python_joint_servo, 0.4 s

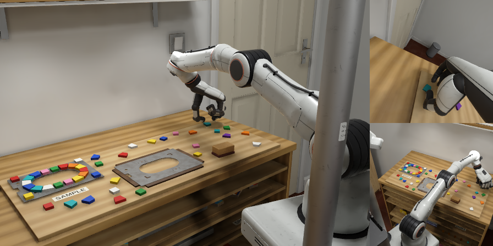R joints -9 63 39 -68 101 72, 821 -19 28, 0 0 -100, 3 -100 0, 15, tips 25 41 155, 24 93 156, 9 61 105, -14 57 94, -30 55 85. Torso joints 447. Base. Camera -536 608 550, 88 -34 -33, -36 -93 -1
arm.servo_j([-0.152, 1.103, 0.688, -1.189, 1.763, 1.252])
arm.gripper.move(0.015)
arm.move_thumb(0.025, 0.041, 0.155)
arm.move_index(0.024, 0.093, 0.156)
arm.move_middle(0.009, 0.061, 0.105)
arm.move_ring(-0.014, 0.057, 0.094)
arm.move_little(-0.030, 0.055, 0.085)
torso.move(0.447)
base.move(0.000, 0.000, 0.000)

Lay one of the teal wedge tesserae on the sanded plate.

arm.servo_j([-0.153, 1.115, 0.693, -1.184, 1.747, 1.271])
arm.move_middle(0.008, 0.062, 0.105)
arm.move_ring(-0.015, 0.057, 0.094)
arm.move_little(-0.030, 0.056, 0.084)
